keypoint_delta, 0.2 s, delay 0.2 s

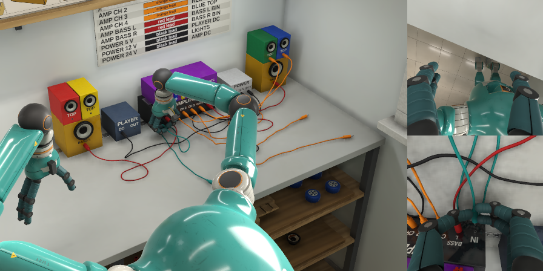R -117 1208 1824, 0 98 21, -81 12 -57, 4, tips 0 -12 130, 12 8 129, -12 10 131. L -361 974 1150, 0 100 0, 60 0 80, 126, tips 0 75 145, 12 -74 147, -12 -74 147. Base. Camera 1231, 1 56 83, 100 -2 0

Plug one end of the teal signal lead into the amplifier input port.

R494498510498500495505499500t500513491i500491495m500488493 L500500500
